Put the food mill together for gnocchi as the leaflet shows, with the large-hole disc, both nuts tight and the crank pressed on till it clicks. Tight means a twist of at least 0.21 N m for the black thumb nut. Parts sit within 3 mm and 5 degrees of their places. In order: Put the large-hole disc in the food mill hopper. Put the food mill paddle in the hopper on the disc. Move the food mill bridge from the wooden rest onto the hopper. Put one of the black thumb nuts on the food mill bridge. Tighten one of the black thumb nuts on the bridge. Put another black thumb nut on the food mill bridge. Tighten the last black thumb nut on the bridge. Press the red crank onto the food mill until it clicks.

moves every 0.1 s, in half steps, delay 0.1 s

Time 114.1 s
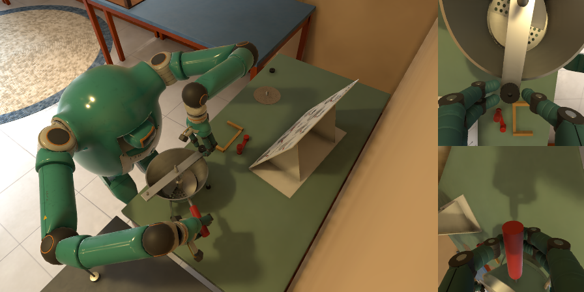C551 R484707341538579548427557463011t500488645i512512647m488519647e392689321 L480699407502600500424501565029t500523645i512477646m488477646e520652470

Lt500495500i500505500m500505500
Lt500495500i500505500m500505500
Lt500501500i500505500m500499500
Li500505500m500499500
Lt500491497i500505498m500507498
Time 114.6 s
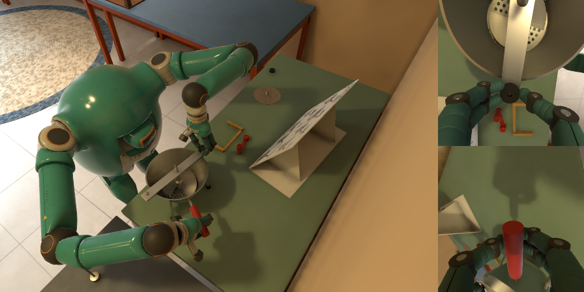C551 R484707341538579548427557463011t500488645i512512647m488519647e392689321 L480699407502600500424501565020t500519646i512483647m488481647e520652470

Lt500479492i500512495m500516495
Lt500478491i500513494m500516494
Li500514494m500516494
Lt500478490i500515494m500517494
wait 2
L500500500500516500500
L500500500500532500500
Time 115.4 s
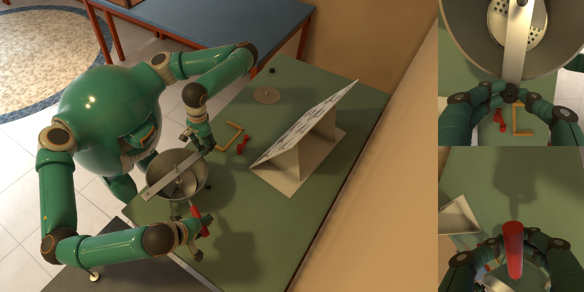C551 R484707341538579548427557463011t500488645i512512647m488519647e393689321 L480699407502600500424501565016t500517645i512485646m488482647e520652470

L500500500500538500500t500477489i500516493m500518493e500502498
L500500500500538500500t500475487i500518492m500520492
L500500502500538500500t500472485i500520491m500522491
L500500502500538500500t500471484i500521490m500523490
L500500502502530500500m500524489
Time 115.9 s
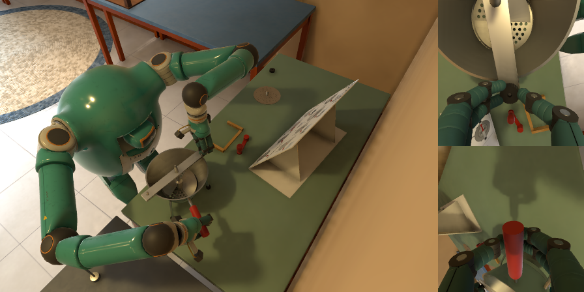C551 R484707341538579548427557463010t500488645i512512647m488519647e393689321 L480699407502600500447501585016t500517645i512485646m488482647e520653470

L502498502502520500500i500518492m500525489
L502498502500514500500
L500498502500514500500i500515494m500526488
L500498502500514502500
L500498502500514502500
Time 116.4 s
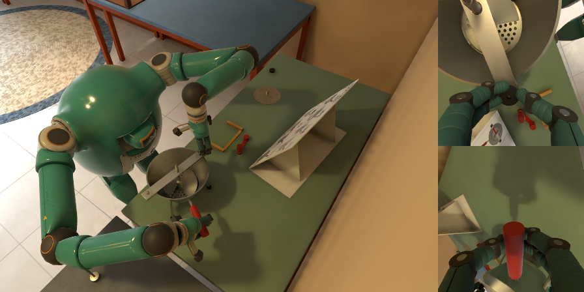C551 R484707341538579548427557463010t500489645i512511647m488519647e393689321 L480699408502600500464501593013t500515645i512489644m488481647e520655469

L500498502500510500500
hold
Li500513494m500528487
hold
Lt500479490i500510496m500522491
Lt500493497i500504499m500508498
Lt500501500i500499500m500499500
Lt500502500i500498500m500498500
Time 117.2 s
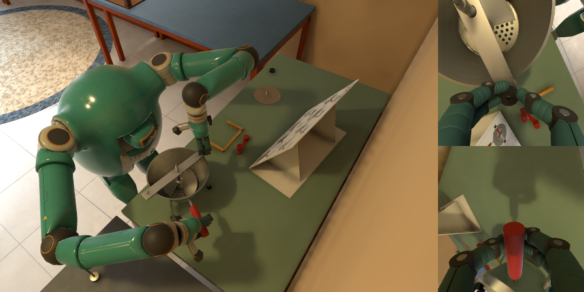C551 R484707341538579548427557463009t500489645i512511647m488519647e393689321 L481699408502600500469501595014t500515645i512489645m488480647e520655469

Lt500503500i500497500m500497500
Lt500504500i500497500m500497500
Lt500509500i500487500m500493499
Li500485501m500493499
Li500488501m500497499
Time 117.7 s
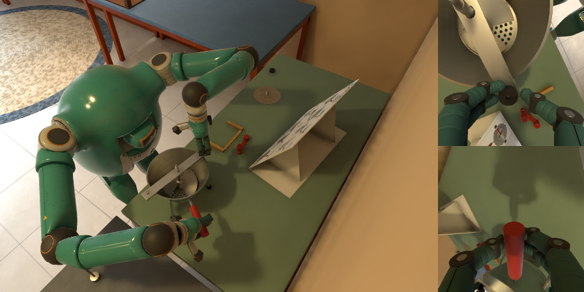C551 R484707341538579548427557463009t500489645i512511647m488519647e393689321 L480699408502600500470501595026t500522645i512483645m488475647e520655469

Li500496501m500501500
hold
Lm500502500
Lt500501501
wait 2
L503482508t500502500i500498500m500498500
L510466519
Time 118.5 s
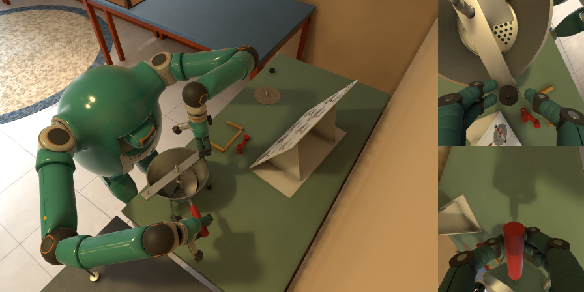C551 R484707341538579548427557463009t500489645i512511647m488519647e393689321 L480699408502600500470500595038t500528646i512473647m488473647e520655469

L524466547m500499500e505482554
L537476574e509488586
L548482591e507496608
L552488596e502504617
L550490599e490502618
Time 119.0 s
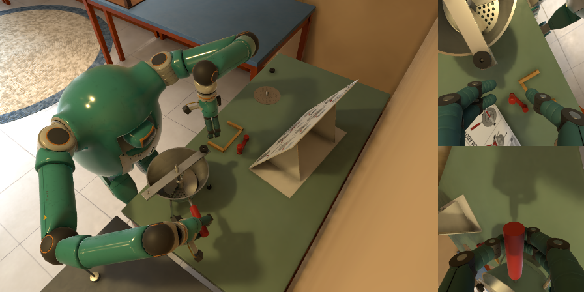C551 R484707341538579548427557463009t500489645i512511647m488519647e392688321 L488692422502600499470501595041t500530646i512471647m488472647e522652486

L550490599e480502617
L550488597e468498619
L550488599
Rt500503499m500494498 L550490599502494500500
L550490597500486502500
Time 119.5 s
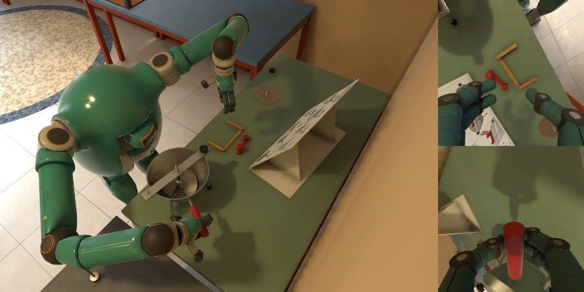C551 R484707341538579548427557463009t500489645i512511647m488519647e392689321 L503689451501600499469501595041t500530646i512471647m488472647e515652519

L552494596499472506500
L550498599497458508500
L552504598495448511500
L552508598491442511500e416492569
L552514598489438511500
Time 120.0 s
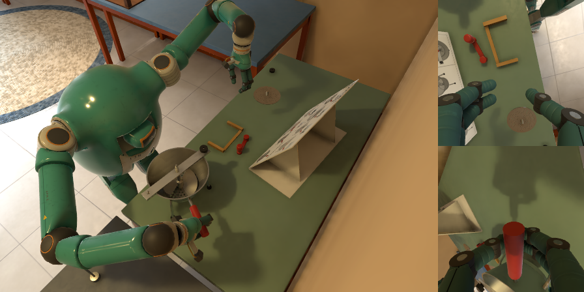C551 R484707341538579548427557463009t500489645i512511647m488519647e392688321 L517688477494600495438500579041t500530646i512471647m488472647e494650545

L550518597489436509500
L550524597489432507500
L550528597487430506500
L548532595482428504500
L546536593482428502500
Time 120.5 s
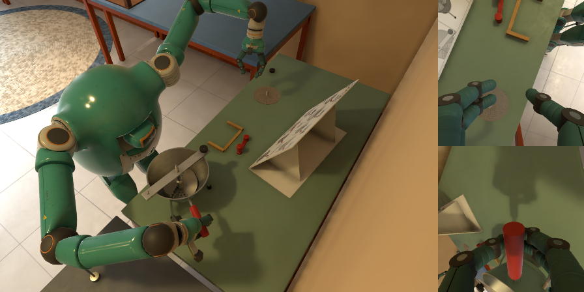C551 R484707341538579548427557463009t500489645i512511647m488519647e392688321 L530695503494597478404500528041t500530646i512471647m488472647e474648557

L546540593482428500500e452506518
L546544591484428498500
L546544591483428496500
L546544591485430494500
L545544587485432492500e474496503
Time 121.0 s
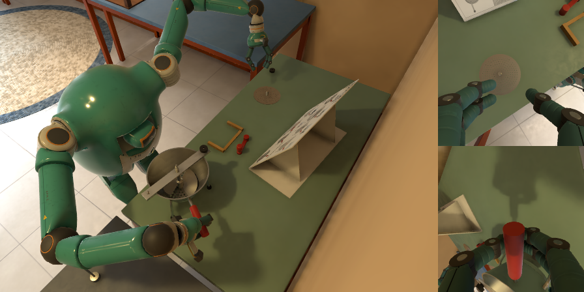C551 R484707341538579548427557463009t500489645i512511647m488519647e392688321 L542705525512593465405500468041t500530646i512471647m488472647e461648561

L545546587487434490500e485480494
L545544589489440489500e495484495
L543542587493444489500e502502500
L542542581493450489500e508512503
L537538572495460491500e515516504
